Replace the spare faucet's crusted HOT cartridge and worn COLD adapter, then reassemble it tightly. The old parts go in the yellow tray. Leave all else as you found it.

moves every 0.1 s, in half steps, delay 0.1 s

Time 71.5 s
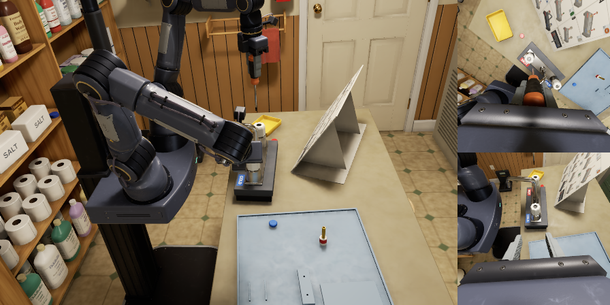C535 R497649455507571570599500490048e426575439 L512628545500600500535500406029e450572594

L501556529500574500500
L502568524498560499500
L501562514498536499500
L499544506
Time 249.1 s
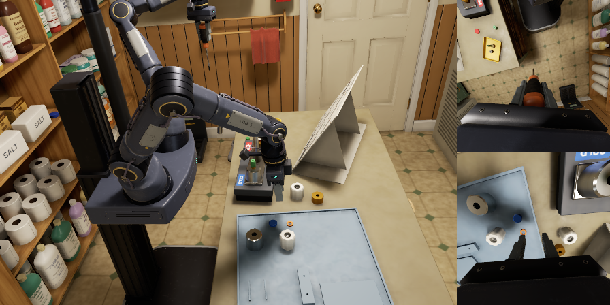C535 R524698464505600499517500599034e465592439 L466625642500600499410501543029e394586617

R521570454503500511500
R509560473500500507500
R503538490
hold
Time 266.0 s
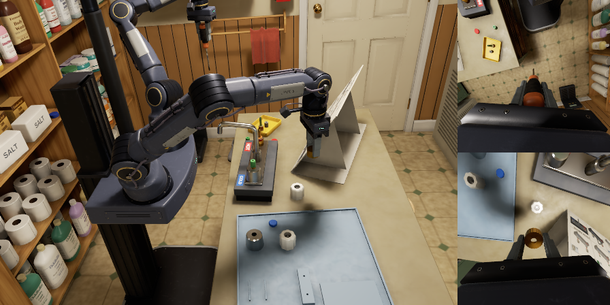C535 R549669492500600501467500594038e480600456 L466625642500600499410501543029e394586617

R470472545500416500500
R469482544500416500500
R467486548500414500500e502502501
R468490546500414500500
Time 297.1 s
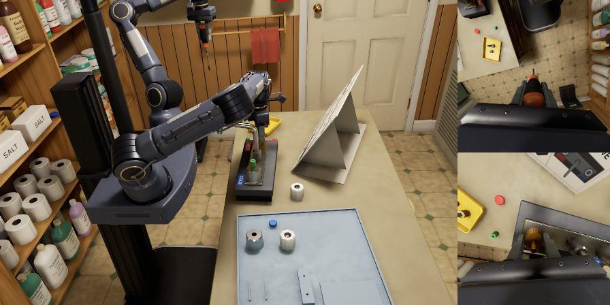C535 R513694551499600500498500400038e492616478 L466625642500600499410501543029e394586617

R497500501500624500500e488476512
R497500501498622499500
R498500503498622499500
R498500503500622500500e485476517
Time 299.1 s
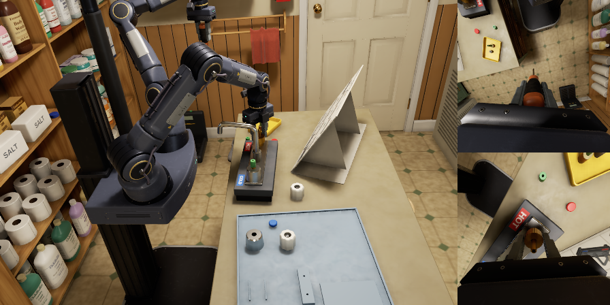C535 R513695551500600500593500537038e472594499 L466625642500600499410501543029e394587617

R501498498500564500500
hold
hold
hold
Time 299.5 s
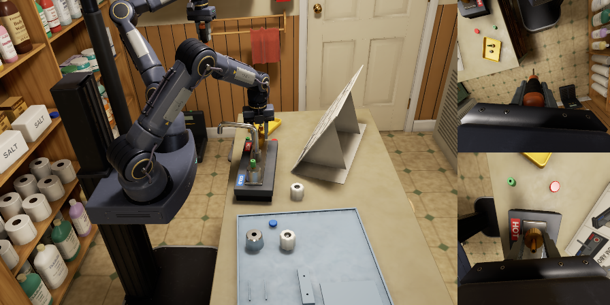C535 R513695551499600500600501499038e470593502 L466625642500600499410501543029e394587617

R501498498501498498510
R501498498501498498508
hold
hold
R497500498500484500500
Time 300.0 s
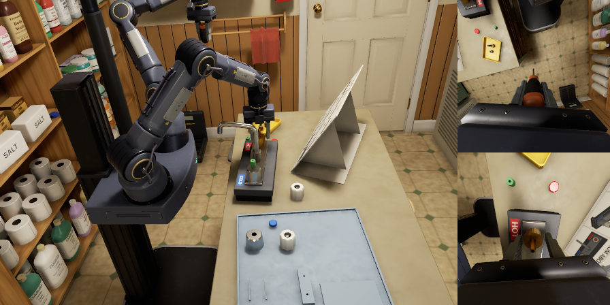C535 R513695551500600500600500499046e470593501 L466625642500600499410501543029e394587617

R497500498500442500500
R497500498500402500500
R498498499500382500500e529514468
R498498499500380500500
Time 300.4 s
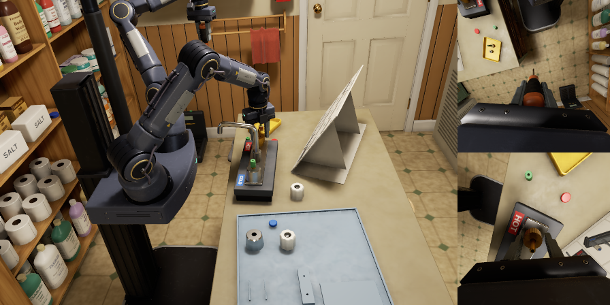C535 R513695551500600500584500554046e474595497 L466625642500600499410501543029e394586617

R499498497501380498500
R497500498500380500500
R497498498500378500500
R498498499500378500500e527524472
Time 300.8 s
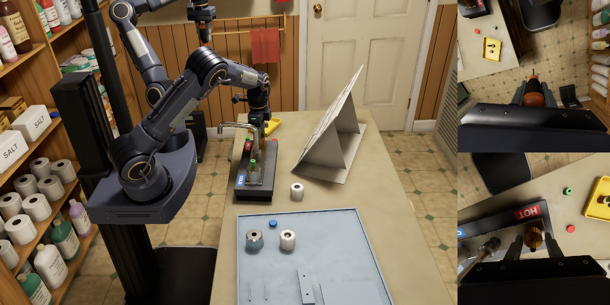C535 R513695551500600500515500599046e478598492 L466625642500600499410501543029e394586617

R498500499500378500500
R498500499500380500500
R498498499500376500500
R497498498500378500500
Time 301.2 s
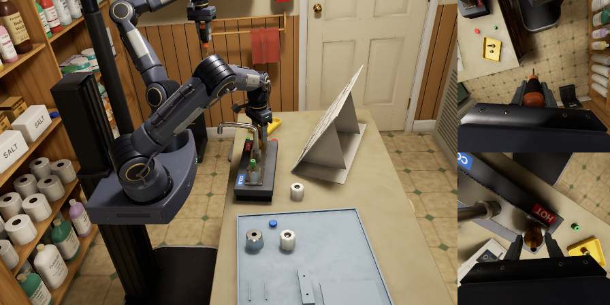C535 R513695551500600500435500576046e483602486 L466625642500600499410501543029e394587617

R497500498500376500500e523528477
R498498499500378500500
R499498497500380500500
R497498498500380500500
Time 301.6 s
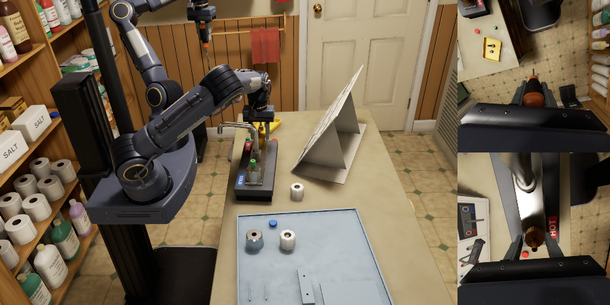C535 R513695551500600500400500500046e487608482 L466625642500600499410501543029e394586617

R497500498500378500500
R497500498500378500500e518532485
R499498497500380500500
R499498497500380500500
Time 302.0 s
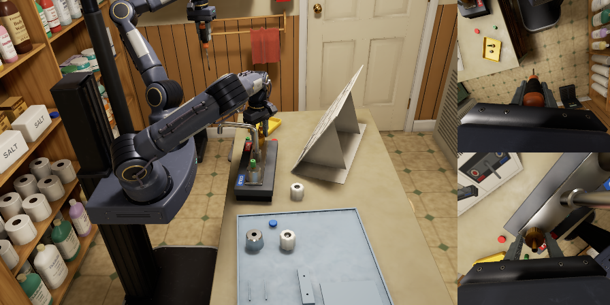C535 R513695551500600500435499424046e491613479 L466625642500600499410501543029e394587617

R498498499500380500500
R498500499502378501500e513526489
R498500499502378501500
R498498499501380498500e512528491
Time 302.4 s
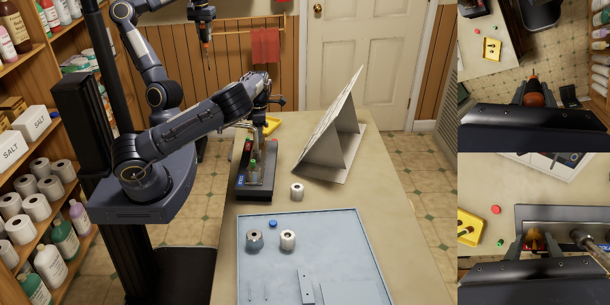C535 R513695551499600500515500401046e493618477 L466625642500600499410501543029e394586617

R497498498501380498500
R497498498500392500500
R498500499500436500500
R498500499500478500500
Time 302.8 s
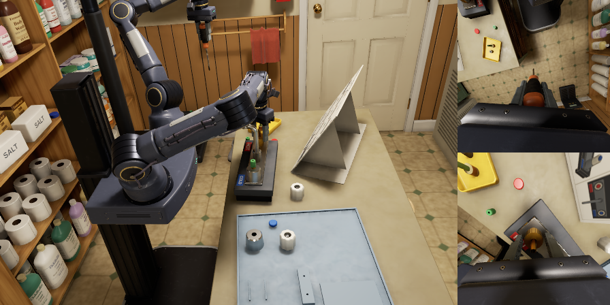C535 R513695551500600499575500434046e495622476 L466625642500600499410501543029e394587617

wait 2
R498498499500500500460
R498498499500500500460
R497498498500500500460
hold
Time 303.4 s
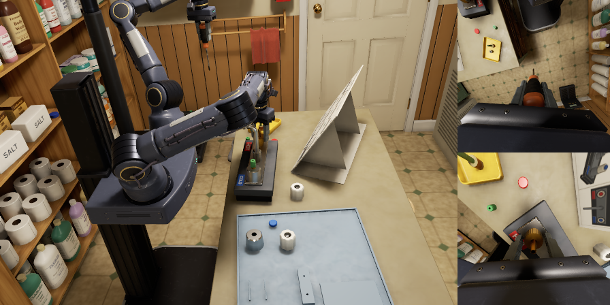C535 R513695551500600499576500436046e495622476 L466625642500600499410501543029e394587617

R499498497500500500460
R499498497
R499498497501514498500
R499498497501558498500e497492501
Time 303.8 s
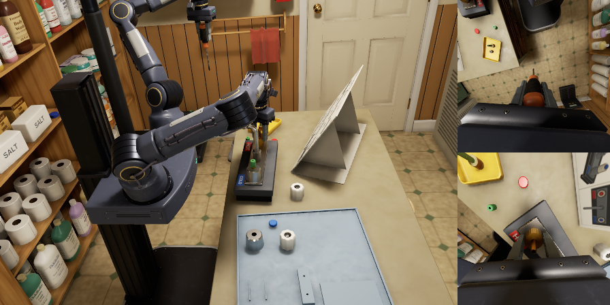C535 R513695551500600499576500435037e495622476 L466625642500600499410501543029e394587617

R498498499500598500500
R498498499500620500500
R498498499500620500500e490478508
R496498500500622500500
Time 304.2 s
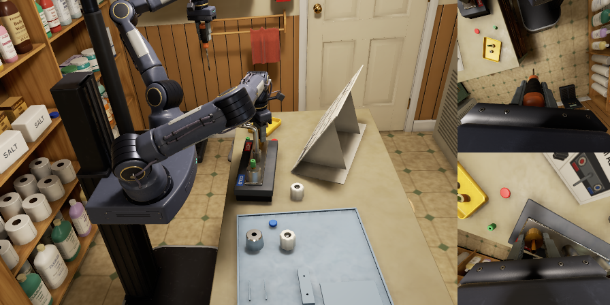C535 R513695551500600500519500402037e493618477 L466625642500600499410501543029e394586617

R497498501500622500500
R497498501500624500500e488476512
R496498502500624500500
R498498503500622500500
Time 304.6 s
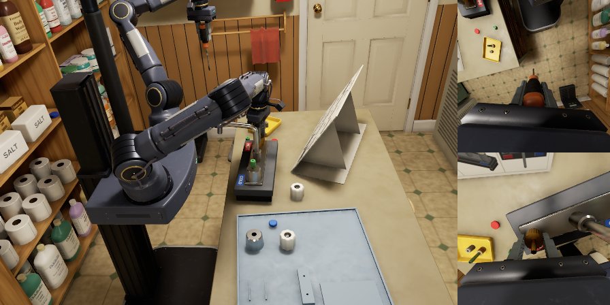C535 R513695550499600500437500422037e491613479 L466625642500600499410501543029e394586617

R498498503500620500500
R498498503500622500500e486478519
R500498504500624500500
R500498504500620500500
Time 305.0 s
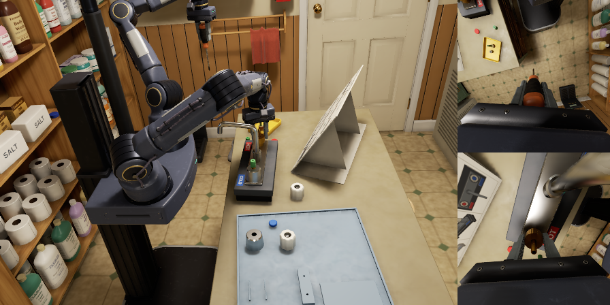C535 R513695550500600500400500497037e487607482 L466625642500600499410501543029e394586617

R501498505500620500500
R501500505500620500500e484480523
R504500505501622498500
R504500505501624498500
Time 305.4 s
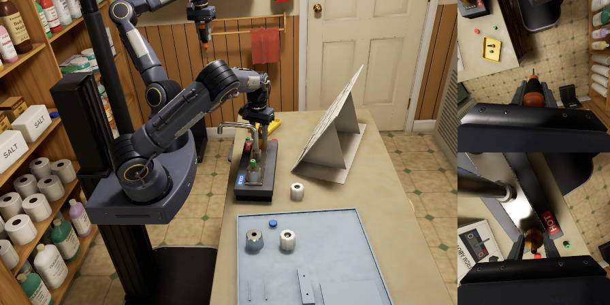C535 R513695550499600499430500572037e483603486 L466625642500600499410501543029e394586617

R498500499500486500500
hold
hold
hold
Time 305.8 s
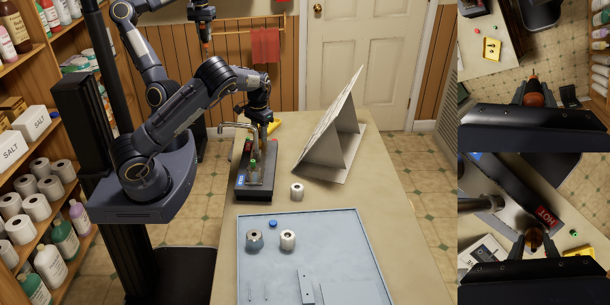C535 R513695551499600499435500576037e483602487 L466625642500600499410501543029e394586617

hold
R498498496500502500500
R498498496500508500500
R498498496500512500500
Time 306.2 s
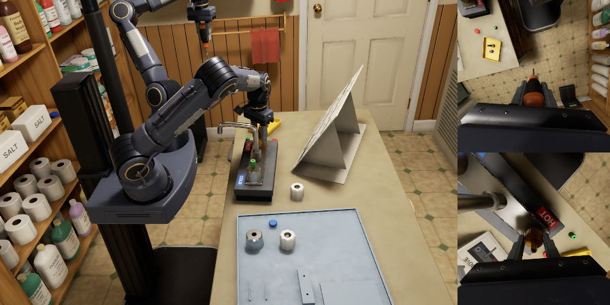C535 R513695550499600499437500577037e483602486 L466625642500600499410501543029e394586617

R497498498500514500500
R498498499500516500500
R498498499500516500500
R498498499500518500500
